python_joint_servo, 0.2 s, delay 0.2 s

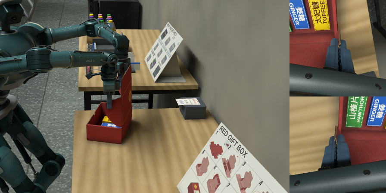R joints 111 21 -113 79 111 -79 36, 530 -105 970, 2 -1 -100, -28 96 -1, 2. L joints 101 32 -97 85 98 -88 36, 527 149 970, 4 -1 -100, 27 96 1, 2. Torso joints 353. Base. Camera 900 -1560 1682, -14 90 -41, 99 17 4
right.servo_j([1.931, 0.374, -1.970, 1.387, 1.931, -1.383, 0.633])
right.gripper.move(0.002)
left.servo_j([1.762, 0.555, -1.696, 1.479, 1.705, -1.532, 0.636])
left.gripper.move(0.002)
torso.move(0.353)
base.move(0.000, 0.000, 0.000)

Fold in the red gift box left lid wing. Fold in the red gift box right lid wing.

right.servo_j([2.045, 0.408, -2.100, 1.795, 1.608, -1.099, 1.387])
right.gripper.move(0.000)
left.servo_j([1.771, 0.653, -1.762, 1.877, 1.394, -1.348, 1.305])
left.gripper.move(0.000)
